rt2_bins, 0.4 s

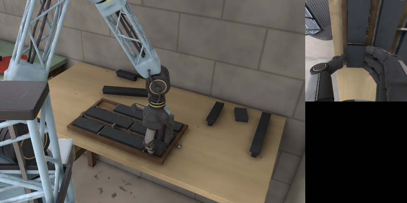R 288 -398 61, 4 -1 -100, 89 -46 4, 49, tips 0 -38 176, 30 35 178, 0 34 178, -30 34 178. Base. Camera -620 -352 836, 84 -3 -54, -2 -100 2

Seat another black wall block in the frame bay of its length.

0 128 128 118 127 128 128 198 128 128 128 128 128 128 128 128 128 128 128 128 128 128 128
